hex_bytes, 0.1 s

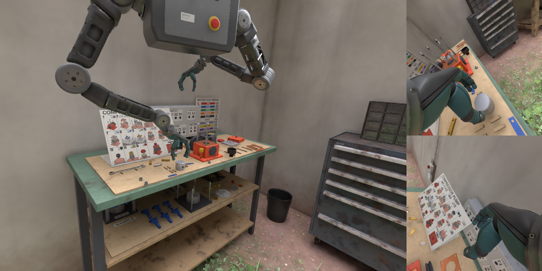R -95 21 1247, 0 100 -1, -97 0 23, 60, tips 15 9 124, 21 84 126, 4 85 125, -12 85 122. L -95 348 945, 0 100 0, -74 0 -68, 60, tips 15 -9 124, 24 -84 125, 6 -84 125, -10 -40 66. Base. Camera 425, 2 24 97, 100 -6 0

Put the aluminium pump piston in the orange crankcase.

80080080080080080060580080080080080080080080080080080080080E7FB82C8007FF8995F9800800800800800800800800800800800800800800800
